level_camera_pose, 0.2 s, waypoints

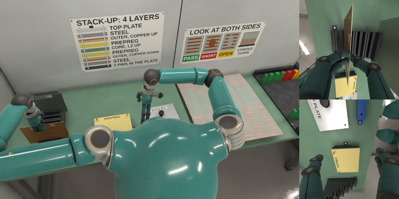R -11 929 740, -18 98 -3, 21 1 -98, 126, tips 0 -75 146, 12 74 147, -12 74 147. L -484 924 634, -5 97 22, -20 -23 95, 0, tips 0 7 145, 12 -7 146, -12 -7 147. Base. Camera 1115, 2 75 66, 100 -3 0
R497732435482598497521501402126t500500500i500500500m500500500 L379731409495597522480477595000t500500500i500500500m500500500 B500500500

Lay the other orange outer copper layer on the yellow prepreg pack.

L379726409499600500479500598000t500488494i500509496m500510496
